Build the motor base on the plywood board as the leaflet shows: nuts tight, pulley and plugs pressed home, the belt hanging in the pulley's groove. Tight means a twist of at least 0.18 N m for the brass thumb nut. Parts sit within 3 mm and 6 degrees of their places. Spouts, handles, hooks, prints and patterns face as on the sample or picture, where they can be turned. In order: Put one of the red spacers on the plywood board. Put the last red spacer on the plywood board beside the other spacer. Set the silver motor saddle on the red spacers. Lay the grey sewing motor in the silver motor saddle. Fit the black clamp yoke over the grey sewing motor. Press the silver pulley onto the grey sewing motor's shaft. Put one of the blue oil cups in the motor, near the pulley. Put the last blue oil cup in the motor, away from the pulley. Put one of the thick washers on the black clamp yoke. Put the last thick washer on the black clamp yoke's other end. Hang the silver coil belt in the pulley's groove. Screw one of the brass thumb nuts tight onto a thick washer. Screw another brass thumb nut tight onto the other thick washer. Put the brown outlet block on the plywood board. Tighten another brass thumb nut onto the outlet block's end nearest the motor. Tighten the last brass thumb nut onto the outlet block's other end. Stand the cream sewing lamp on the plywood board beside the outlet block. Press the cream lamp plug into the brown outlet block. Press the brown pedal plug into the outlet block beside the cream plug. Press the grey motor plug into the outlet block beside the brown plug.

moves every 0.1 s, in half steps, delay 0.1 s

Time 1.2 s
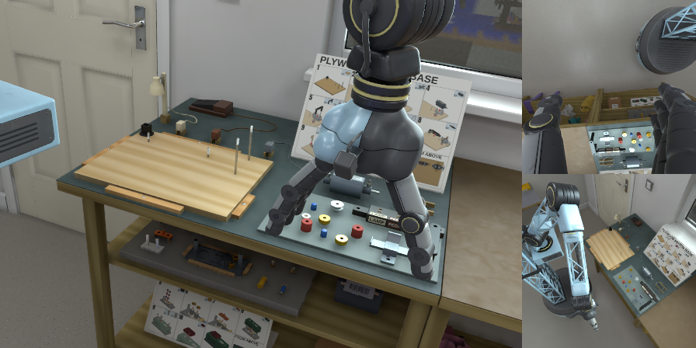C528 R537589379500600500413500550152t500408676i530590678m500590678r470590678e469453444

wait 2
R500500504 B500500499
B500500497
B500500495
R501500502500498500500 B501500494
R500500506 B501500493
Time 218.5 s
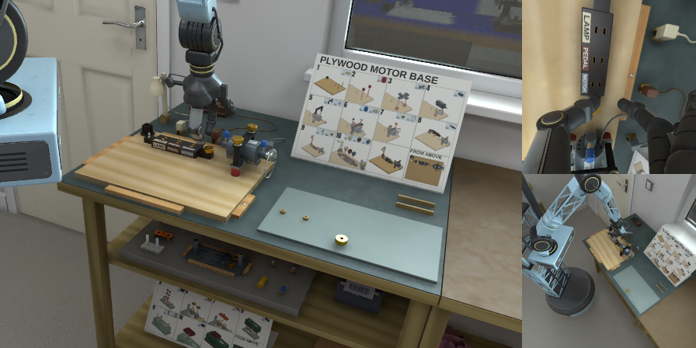C528 R475638555505599515527484595029t500473676i530625657m500525678r470622659e456464499

R523514461501448502500
R511522480501472502500
R502524495t500499500
R498522501
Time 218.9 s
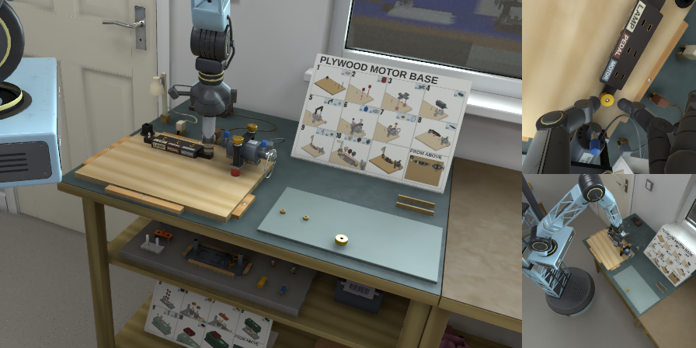C528 R478641548499599516495484599028t500473676i530625657m500525678r470622659e469467491

R500516500
hold
hold
hold
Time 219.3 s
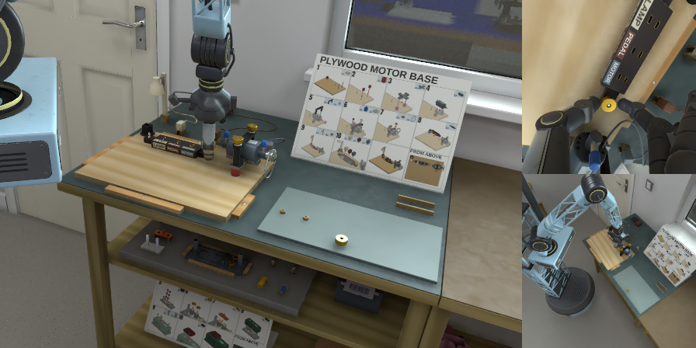C528 R478644548499599516495484599028t500473676i530625657m500525678r470622659e470469493

hold
Rt500502500m500498500r500502498
Rt500504500m500496500
hold
Rt500499500m500496500
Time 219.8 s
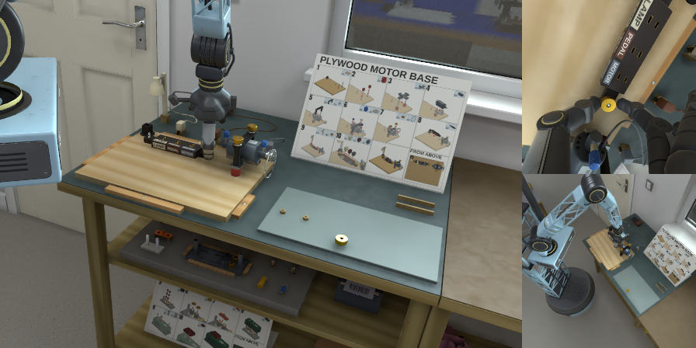C528 R478644548499599516495484599025t500475676i530625657m500522678r470622660e470469493

R500500500m500496500
Rt500505499i500499501m500494498
Rt500517494i500495504m500479491r500500499
Rt500527489i500493506m500464481r500496503
R500500500500514500500t500529487i500493506m500459477r500493505
R500498500500540500500i500492506m500458476r500494504
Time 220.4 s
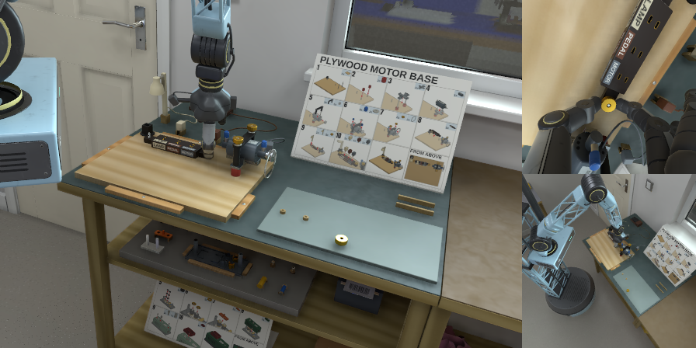C528 R478644548499599516495484599019t500477675i530621660m500519677r470617663e470469493

R498498501500562500500t500528487i500492506r500497502
R498498501500570500500i500492506r500499500
R498498501501558497500i500492505
R499498503501530497500i500492505
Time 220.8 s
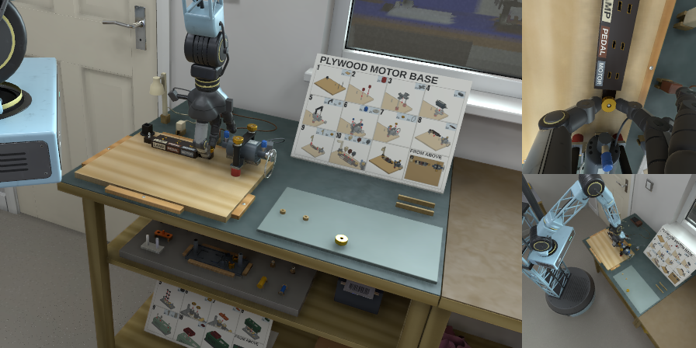C528 R478644548504599515533485593018t500477675i530612668m500519677r470606672e460468500

hold
Ri500494503r500505497
hold
R501498502500508500500
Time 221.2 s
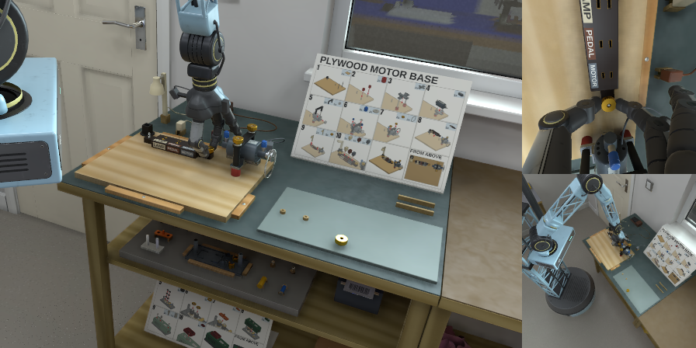C528 R478644548507599514544484588018t500477675i530603673m500519677r470603673e455467503

R501498502500522500500i500496502
R501498502502526499500
R500498500502516499500i500496502m500459477
hold
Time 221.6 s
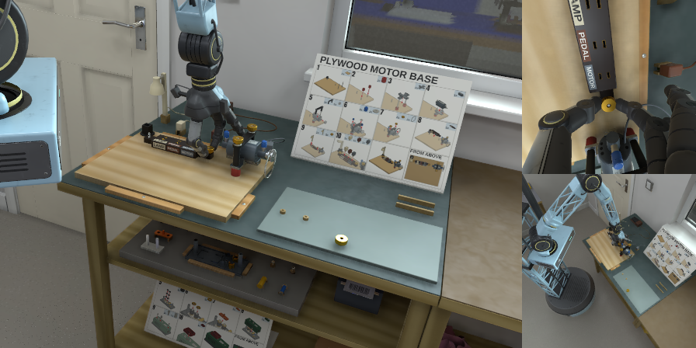C528 R478644548509599513554485583018t500477675i530598675m500519677r470608671e452467504

hold
R501498502500516500500
R501498502502530499500
R501498502502524499500
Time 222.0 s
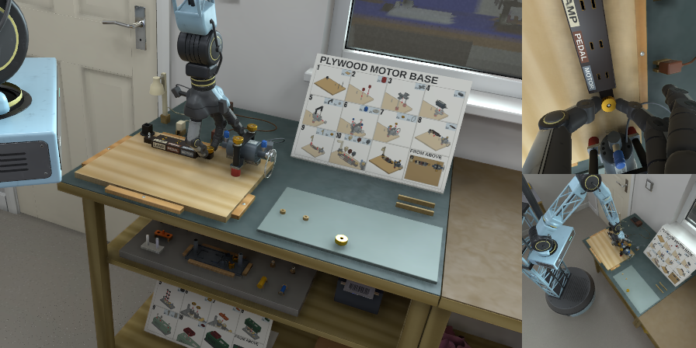C528 R478644548509599512558485580018t500477675i530596676m500519677r470608671e451467505

hold
hold
Rt500522491i500499500m500468484
Rt500508498m500488496
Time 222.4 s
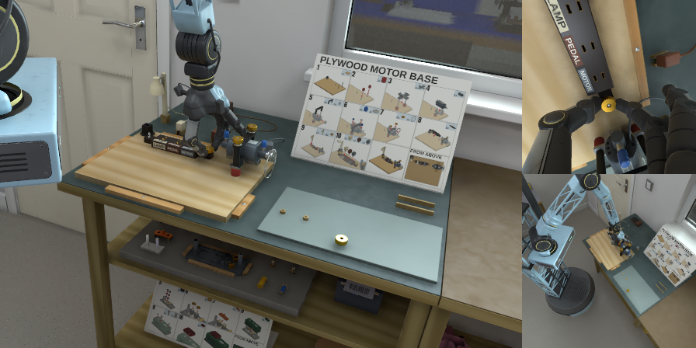C528 R478644548511599511565485574018t500477675i530596676m500519677r470608671e448467507

Rt500499500i500501500m500500501
Ri500501500m500501500
Rt500500499
Rm500501499
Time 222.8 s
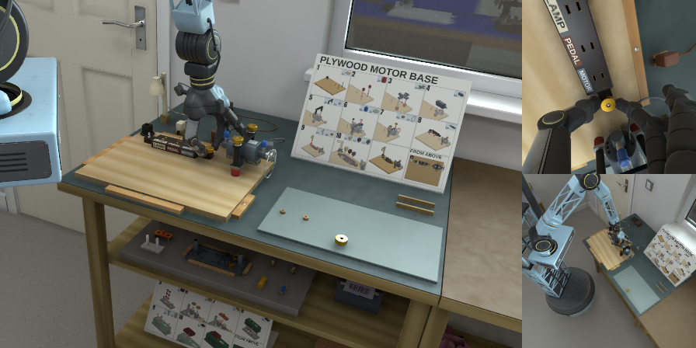C528 R478644548511599511566484574023t500474676i530596676m500520678r470608671e448467507

R498500501t500499499m500502499
hold
R498498501
R499484498
